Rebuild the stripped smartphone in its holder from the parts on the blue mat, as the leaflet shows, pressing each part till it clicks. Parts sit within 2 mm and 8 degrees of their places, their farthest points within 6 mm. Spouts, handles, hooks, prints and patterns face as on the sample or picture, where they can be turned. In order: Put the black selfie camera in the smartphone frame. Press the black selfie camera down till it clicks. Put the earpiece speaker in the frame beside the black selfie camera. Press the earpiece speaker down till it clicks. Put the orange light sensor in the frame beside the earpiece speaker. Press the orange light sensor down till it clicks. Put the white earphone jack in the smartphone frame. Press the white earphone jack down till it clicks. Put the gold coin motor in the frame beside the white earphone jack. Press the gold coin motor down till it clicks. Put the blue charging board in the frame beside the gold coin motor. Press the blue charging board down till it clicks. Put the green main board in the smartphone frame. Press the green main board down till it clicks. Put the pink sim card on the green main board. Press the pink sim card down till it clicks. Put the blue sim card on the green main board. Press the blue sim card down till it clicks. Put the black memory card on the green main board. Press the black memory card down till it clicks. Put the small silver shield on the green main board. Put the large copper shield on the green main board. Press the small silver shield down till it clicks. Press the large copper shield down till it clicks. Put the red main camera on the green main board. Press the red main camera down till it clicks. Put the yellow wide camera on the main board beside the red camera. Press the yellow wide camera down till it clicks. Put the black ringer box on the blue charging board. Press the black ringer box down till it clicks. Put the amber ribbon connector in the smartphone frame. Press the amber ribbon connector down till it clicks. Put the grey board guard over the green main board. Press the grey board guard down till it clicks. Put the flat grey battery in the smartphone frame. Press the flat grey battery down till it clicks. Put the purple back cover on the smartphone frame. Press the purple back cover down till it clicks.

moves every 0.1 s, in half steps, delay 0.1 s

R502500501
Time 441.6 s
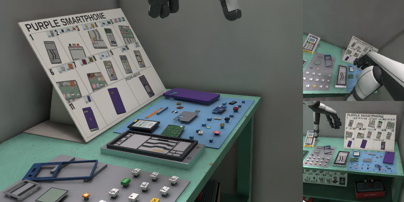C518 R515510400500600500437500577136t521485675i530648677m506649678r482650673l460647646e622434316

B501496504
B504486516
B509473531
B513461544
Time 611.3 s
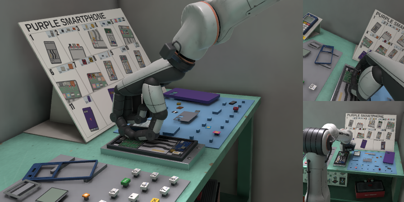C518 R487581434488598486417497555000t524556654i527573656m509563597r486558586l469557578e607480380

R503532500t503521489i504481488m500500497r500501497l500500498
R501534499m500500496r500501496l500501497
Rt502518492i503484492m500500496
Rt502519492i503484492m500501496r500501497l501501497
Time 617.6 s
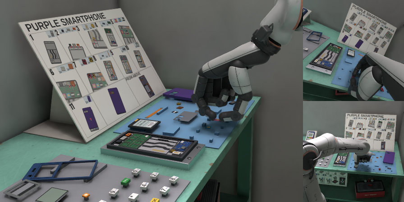C518 R534576449487598488421498561000t524552654i526579657m509562602r486558590l469556582e630477364

R523500594499482501500
R521520580500484500500
R516534557500488500500
R508536528500492500500i500498499
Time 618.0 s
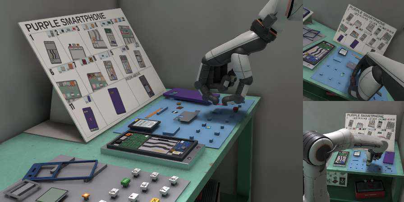C518 R539575468489598485413498550000t524552654i526579657m509562602r486558590l469556582e621478379

R504528513
R501516501
hold
hold
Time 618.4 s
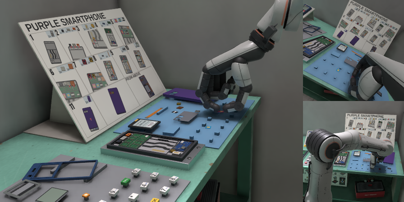C518 R540581472490598484411498546000t524552654i526579657m509562602r486558590l469556582e619479385

hold
hold
hold
R500502500t501504498i501496498
R500506500m500500499l501501499
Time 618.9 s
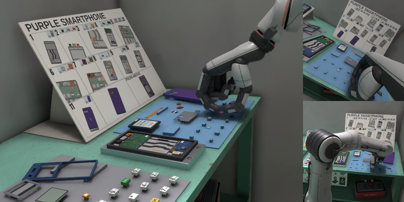C518 R540581472490598485412498547000t524552654i526579657m509562602r486558590l469556582e619479385

R500512500r500500499
R500516500i500495498
R501514499t500505498m500500499r500500499l500500499
R501508499i501494497m500500498r500500499
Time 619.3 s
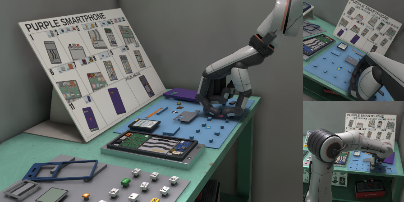C518 R540584472490598485412498547000t525552654i526579657m509562601r486558590l470556581e618479386

Rt500506498r500500498l500500499
Ri501493496l501500499
R500500500t501504498i501497497m500500501r500500501l501500500
Rt500498500i500503499m500500503r500500503l501500502
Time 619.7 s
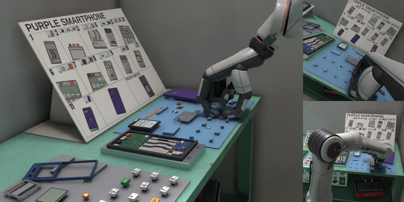C518 R540585472490598485412498547000t525552654i526579657m509562599r486558588l470556580e618479387

Rt500494500i499508499
R501498499i499509500m499500503r500500503l500500502
Ri499508501m499500503r500500503l500500502
Rl500500502
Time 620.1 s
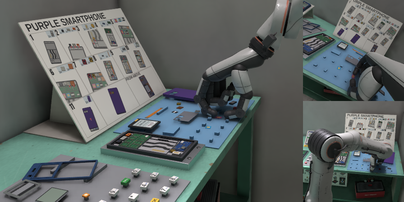C518 R540585472490598485412498547006t524547654i525587656m509562603r486558592l470556582e618479387

Ri499502500m500500502
Rl501499501
Ri499500500
Ri500499500
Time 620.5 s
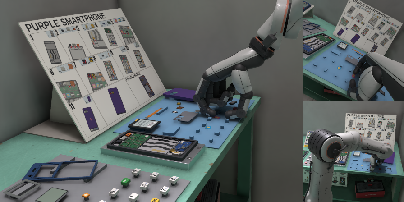C518 R540585472490598485412498547008t524546654i525590657m509562605r486558593l470555584e618479387

hold
Ri500498500
Rt500496500i499502500
R503498497499498496500t499490500i498509499
R507496496497498491500t499486502i498516499
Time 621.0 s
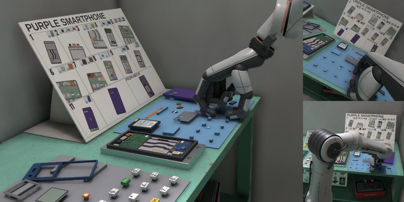C518 R541585472491598484411499546013t524542654i524592657m509562605r486558593l470555584e618479387

R507494496497500491500i498515499
R507494496496500490500t499494500i498510499
R509494495496500490500i499505499
R509496495496500490500t500500499i499501500
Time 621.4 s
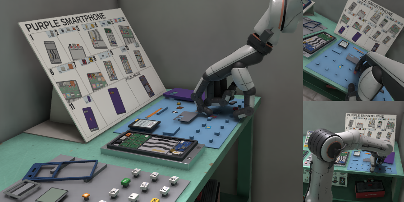C518 R543584471498598482412507546032t523532655i523608655m509562605r486558593l470555584e617479387

R509496495i499499500
R510498496i500497501
R511498495i500496500
R509500495i500496500
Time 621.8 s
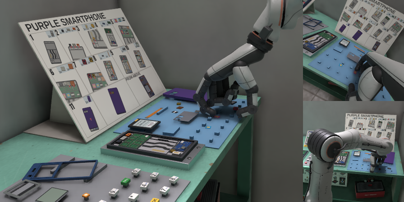C518 R545584470500598481412510546030t523532655i523605656m509562605r486558593l470555584e618479386

R504500496i500496500
hold
Ri500498500
R501496499
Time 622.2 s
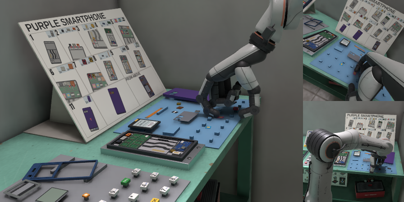C518 R545584470501598480412510546028t523532655i523601656m509562605r486558593l470555584e618479386

R503494497
R506492497t499498503i499501504
R506494497
R503496497i499502504
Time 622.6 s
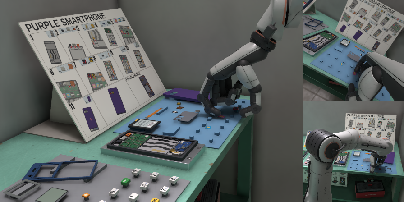C518 R546583469500598481412510546030t523531657i523602658m509562605r486558593l470555584e618479385

R503494497i499501502
R504492496t499499502i499503504
Ri499502504
R503498497t499499502i499502503
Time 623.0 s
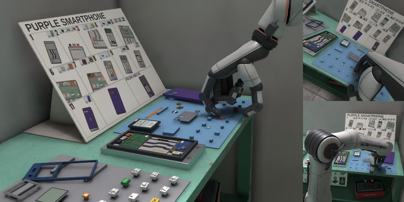C518 R547582469500598481412510546033t522529659i522605664m509562605r486558593l470555584e619478384

R504496499t500499502
R506492497t499499503i499502503
Rt500499503
R503496497t500498503
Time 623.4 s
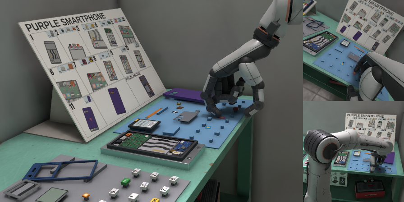C518 R547581468500598481412510546035t521528662i521607667m509562605r486558593l470555584e619478383

R504494496
R506492497t500499503i500501503
R504494499
Rt500499502i500501503
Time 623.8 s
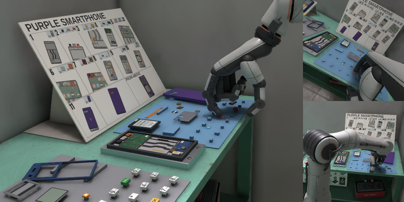C518 R548580468500598481412510546038t521526666i521609670m509562605r486558593l470555584e620478382

R501498499t500499501
Rt500499501
Ri501500499
Ri501499499
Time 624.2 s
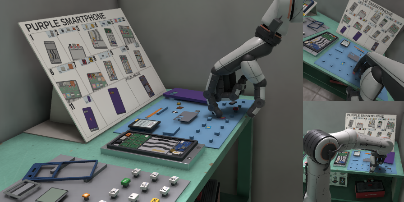C518 R548580468501598481412510546039t521525667i521609671m509562605r486558593l470555584e620478382

Ri501499498
hold
Ri500500499
hold
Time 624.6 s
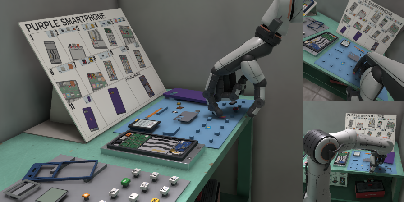C518 R548580468501598480412510546038t521525668i522608669m509562605r486558593l470555584e620478382

R500492500
R500486500t500502496
R500484500t502508487
R499488501t503511488
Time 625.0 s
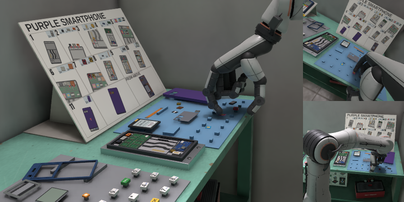C518 R548578468501598481412510546035t522529663i522608669m509562605r486558593l470555584e620478381

R497490503503504500500t502510492
R496492504504508502500t501508498
R494492506504510502500
R494494506506512503500
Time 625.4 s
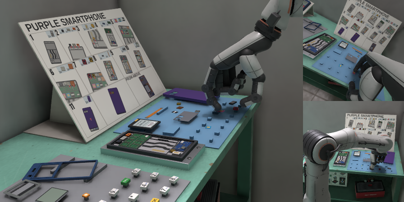C518 R547576469499598483414508551024t524540655i522608669m509562605r486558593l470555584e621478380

R494496506506514503500
R494498506504514504500
R493498507506514506500t500501500
R494498508507514504500t498491503i500497499
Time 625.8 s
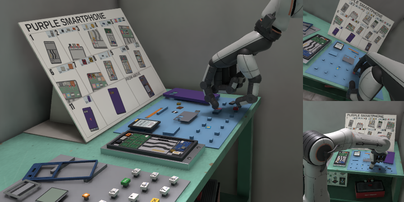C518 R545576471495599486419504559023t524541655i522608669m509562605r486558593l470555584e622477378

R494500506506514503500t499498502i501488498m500500497r500500498l500501498
R494502506506512503500t500508498i503478494m500499495r500500496l501500496
R494504506506512503500t502519493i504473491r500500496l501501496
R494504506504512504500i503482493m500500495r500500496l501501496
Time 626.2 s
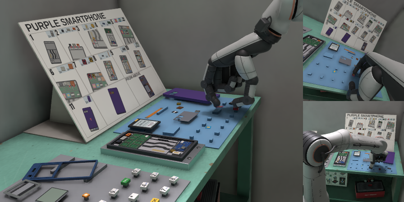C518 R544576473491599491426499568006t524546654i524587663m509561601r486557590l470556581e623477375

R496506504504508504500t503519491i503485487m500500495r500500496l501501496
R499508501t500493503i499508495m500500503r500500503l500500502
R500504500500502500500i499513497r500501505l500499502
Ri498515501l500499503
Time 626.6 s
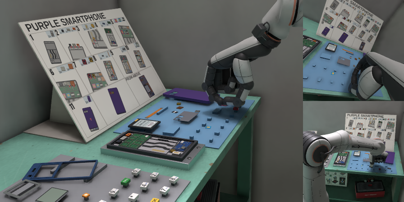C518 R543578473489599493429497571001t525550653i525585655m509561601r486557591l470556581e623477375

Ri499506501m500500503r500500503l500500503
Ri500499501m500501503
Rl500500503
Ri500497500
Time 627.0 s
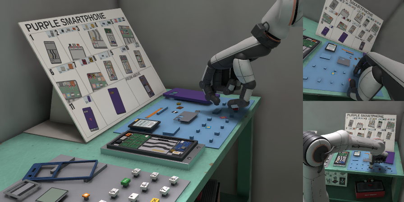C518 R543578473489599492429497571009t524545654i525590656m509561604r486557594l470556584e623477375

Ri500498500
hold
R503500500
R507498507
R515496516
R525492529
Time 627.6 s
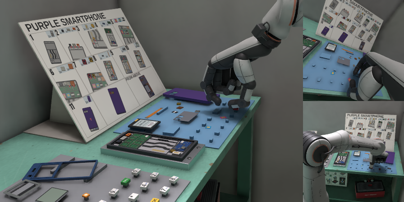C518 R543578474489599493429497571008t524545654i525588656m509562605r486557594l470556585e623477375

R533492538
R534492539
R528494532
R519494520
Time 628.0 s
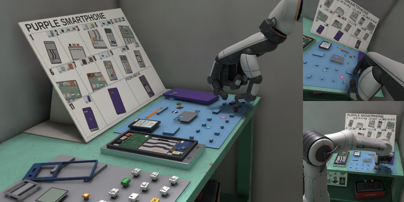C518 R550576481489599492429497571008t524545654i525588656m509562605r486557594l470556585e622477378

R512496513
hold
hold
R501498499
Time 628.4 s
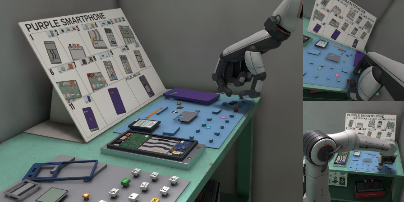C518 R553576485489599492429497571008t524545654i525588656m509562605r486557594l470556585e622478380

hold
hold
hold
R500488497
R497478491501502499500
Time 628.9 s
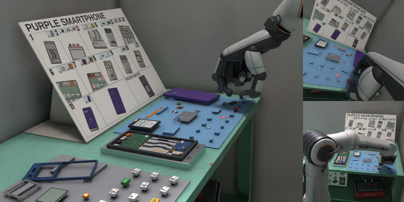C518 R553575485489599492429497571008t524545654i525588656m509562605r486557594l470556585e622478379

R496466473502508493500
R498460449502514490500
R500466428500516489500
R502482418500516486500
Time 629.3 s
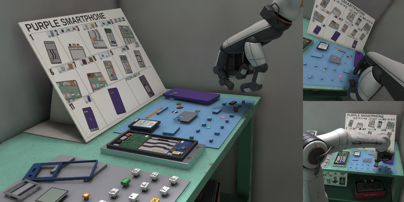C518 R553568475494600494436501577008t524545654i525588656m509562605r486557594l470556585e627477368

R500496419500516486500
R500504425500516489500
R501514443499512490500
R501520463500506492500
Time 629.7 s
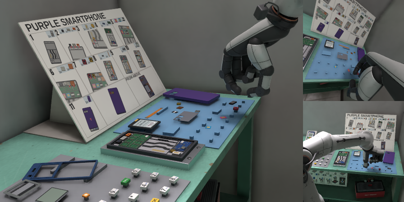C518 R553568461501600496445504584008t524545654i525588656m509562605r486557594l470556585e634478358

R500522480
R500516492499502499500
hold
hold
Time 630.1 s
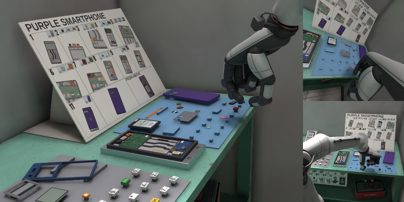C518 R553572457503600496448505585008t524545654i525588656m509562605r486557594l470556585e636478357

hold
R500500500
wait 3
Rt500495500i499505500
Rt499489501i498510500
Rt498485506i497515506
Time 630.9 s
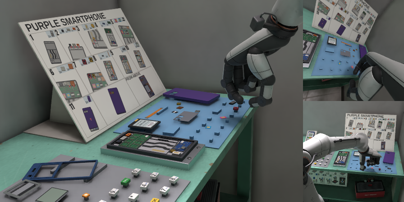C518 R553572457503600495448506585015t524541655i524593656m509562605r486557594l470556585e636478357

Rt495484514i497517516
Rt498485519i498517520
Rt500483515i500512513
Rt502483508i500515506
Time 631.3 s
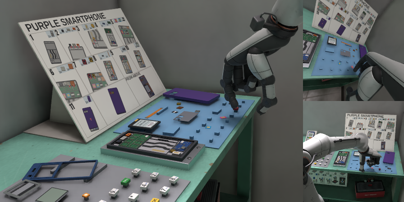C518 R553572457503600495448506585048t521520674i521615677m509562605r486557594l470556585e636478357

Rt501484502i500517501
Rt501483500i500519500
Rt500481500i500513501
R499502499t500482499i500517498
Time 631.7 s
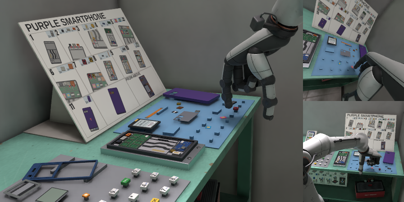C518 R553572457503600495448506585076t523501676i521635678m509562605r486557594l470556585e636478357

R497518497t499487499
R496530496
R496530496
R499522499
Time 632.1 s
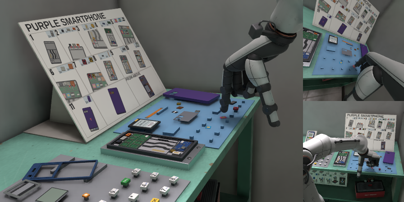C518 R552576456504600495448506585097t522485675i521645677m509562605r486557594l470556585e635478358

R500514500
R501508499
hold
R500500500
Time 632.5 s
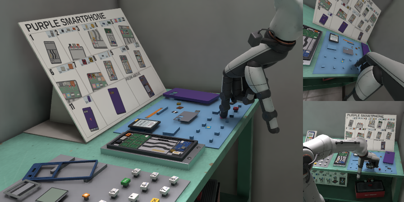C518 R552579456503600495448506585098t522485675i521646677m509562605r486557594l470556585e634478359

Ri501504499
hold
Ri501504499
hold
hold
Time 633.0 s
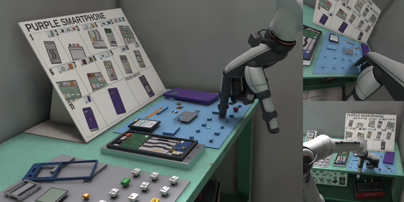C518 R552579456503600495448506585100t522485675i522650676m509562605r486557594l470556585e634478359

R497500494499504499500i499500500
R492500488499512499500i499500500
R483500485500524500500
R479500487500532500500
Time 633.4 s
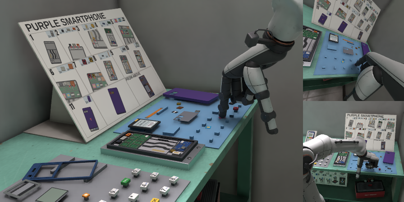C518 R551579455504600495451506587100t522485675i521649676m509562605r486557594l470556585e634478360

R476500490500534500500i500499500
R475500491499534499500
R475500491499536499500
R476500492500534500500
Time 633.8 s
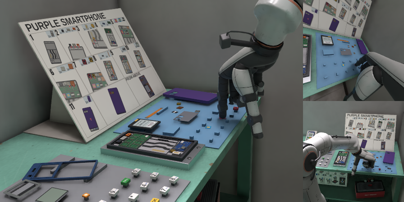C518 R545579452502600494479506597099t522485675i521648676m509562605r486557594l470556585e631477365

R476498495500532500500
R480498497500528500500
R489496497499516499500
R496490498
